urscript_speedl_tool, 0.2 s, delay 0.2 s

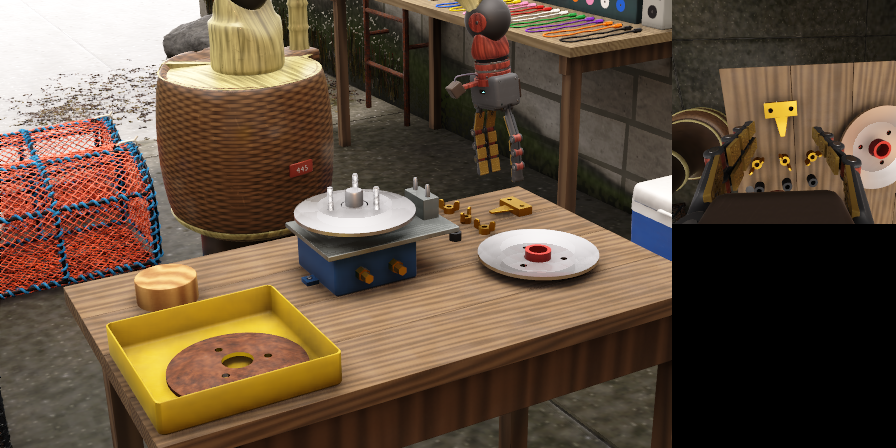R 284 639 1830, 10 99 -9, 41 -12 -90, 84. Base. Camera 727, -2 37 93, 100 4 0

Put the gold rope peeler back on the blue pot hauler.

speedl(in_tool([0.024, 0.000, 0.020, 0.09, -0.04, -0.03]), a=5)
rq_move(92)
set_base([0.000, 0.000, 0.00])
